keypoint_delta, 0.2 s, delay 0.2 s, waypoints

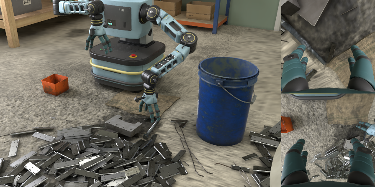R -228 543 1579, 0 100 0, 87 0 -49, 112, tips 19 -66 131, 19 66 131, -19 66 131, -19 -66 131. L 44 862 1421, 0 100 0, -49 0 87, 112, tips 18 65 131, 19 -64 131, -19 -65 131, -19 65 131. Camera 909, 0 46 89, 100 0 0

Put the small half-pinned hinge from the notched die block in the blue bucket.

R500499501 L500500502519500470479500529t500480500i500520500m500520500r500480500
